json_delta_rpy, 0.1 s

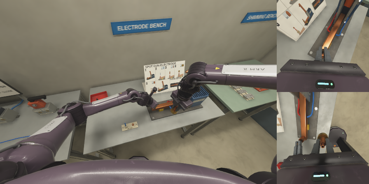R 438 -226 250, 1 0 -100, -87 -49 0, 19. L 541 -117 157, 42 -49 -76, -76 -65 0, 6. Base. Head 2 50. Camera 134 1 765, 64 2 -77, 3 -100 0

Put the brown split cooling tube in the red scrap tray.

{"right": {"grip": 0.01}, "left": {"position": {"x": 0.2, "y": 0.3, "z": 4.1}, "grip": 0.00}}
